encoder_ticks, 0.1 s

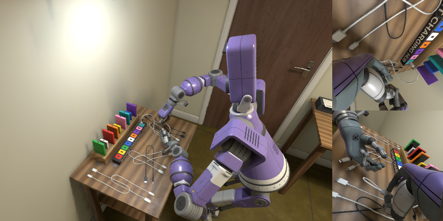R joints 98 53 -85 109 79 -47 -10, 488 -104 92, 2 -2 -100, 44 90 -1, 1, tips 17 35 106, 18 57 109, 6 45 63, -10 43 56. L joints 51 44 -66 122 -11 -27 -124, 463 -14 114, 68 -66 32, -18 27 95, 19, tips 15 -30 124, 24 -64 125, 6 -64 125, -10 -40 66. Torso joints 400. Base. Camera 182 803 1049, 24 -71 -66, -92 -38 8
3167,2646,1079,3284,2950,1514,1933,1,17,35,106,18,57,109,6,45,63,-10,43,56,2628,2550,1298,3431,1921,1746,639,19,15,-30,124,24,-64,125,6,-64,125,-10,-40,66,400,0,0,2048

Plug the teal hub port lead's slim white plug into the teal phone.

3202,2557,1082,3189,3073,1420,1714,0,19,48,100,21,44,101,6,44,63,-10,43,55,2627,2550,1298,3431,1920,1747,639,19,15,-30,124,24,-64,125,6,-63,125,-10,-41,65,400,0,0,2048
